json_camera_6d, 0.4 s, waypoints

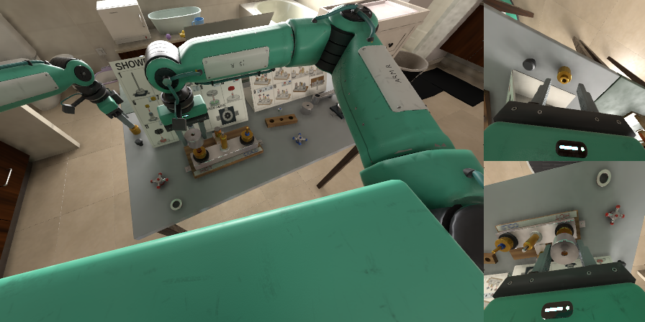R -145 -71 490, 1 53 85, -91 36 -21, 50. L -457 -161 644, 11 44 89, -65 -65 40, 54. Base. Camera 528, 0 -53 -85
{"right": {"position": [-0.145, -0.071, 0.490], "rotation": [0.415, 0.770, -0.486, -0.910, 0.357, -0.212], "gripper": 0.050}, "left": {"position": [-0.457, -0.161, 0.644], "rotation": [-0.753, 0.622, -0.213, -0.648, -0.649, 0.399], "gripper": 0.054}, "base": [0.000, 0.000, 0.000]}

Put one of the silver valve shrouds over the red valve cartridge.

{"right": {"position": [-0.143, -0.058, 0.508], "rotation": [0.415, 0.768, -0.487, -0.910, 0.347, -0.227], "gripper": 0.040}, "left": {"position": [-0.457, -0.161, 0.644], "rotation": [-0.754, 0.622, -0.213, -0.648, -0.649, 0.398], "gripper": 0.054}, "base": [0.000, 0.000, 0.000]}
